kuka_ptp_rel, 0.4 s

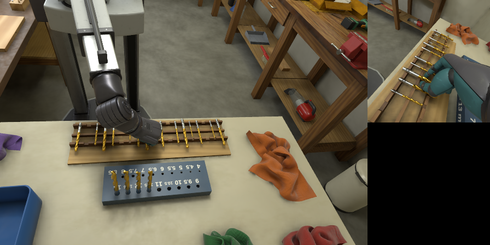R joints -11 73 97 33 -82 -78, 521 195 832, -29 -11 -95, 4 99 -12, 0, tips 22 34 122, 22 62 123, 6 29 74, -9 26 81, -17 28 71. Torso joints 705. Base. Camera 988 141 1468, -61 24 -75, 19 97 15

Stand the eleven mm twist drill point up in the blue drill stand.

PTP_REL {A1 -0.02, A2 -0.11, A3 0.4, A4 0.01, A5 0.11, A6 -0.04}
GRIP(0.6)
SET_thumb({thumb_x -0.5, thumb_y 4.0, thumb_z 0.0})
SET_index({index_x 0.0, index_y -6.9, index_z -1.1})
